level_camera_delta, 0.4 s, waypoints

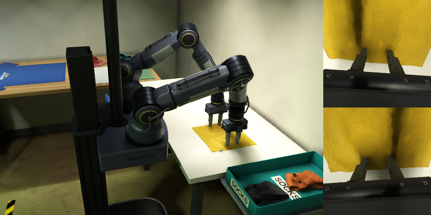R 345 747 1145, 0 100 -1, 95 0 31, 42. L 290 745 1316, 0 100 0, -95 0 -31, 43. Base. Camera 1568, 0 44 90, 100 -1 0

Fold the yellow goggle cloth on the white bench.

R500510500500500500500 L500510500500500500500 B500500500
